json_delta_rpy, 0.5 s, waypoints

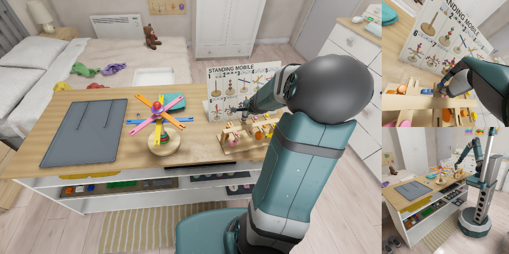R 557 -145 919, 3 -1 -100, 95 -31 3, 3, tips 15 33 125, 16 59 126, 7 44 68. Base. Head -5 50. Camera 16 165 1525, 64 -6 -77, -10 -100 0

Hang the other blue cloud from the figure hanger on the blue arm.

{"arm": {"position": {"x": 45.6, "y": 39.9, "z": 31.9}, "rotation": {"roll": 0.0, "pitch": 0.1, "yaw": 5.5}, "grip": 0.00, "thumb": {"thumb_x": 0.8, "thumb_y": 6.1, "thumb_z": -1.4}, "index": {"index_x": 0.9, "index_y": -5.9, "index_z": -1.6}, "middle": {"middle_x": -0.1, "middle_y": -0.1, "middle_z": -0.2}}, "base": {"forward": 0.2, "left": 0.0, "turn_left": 0.0}, "head": {"pan": -0.1, "tilt": 0.0}}
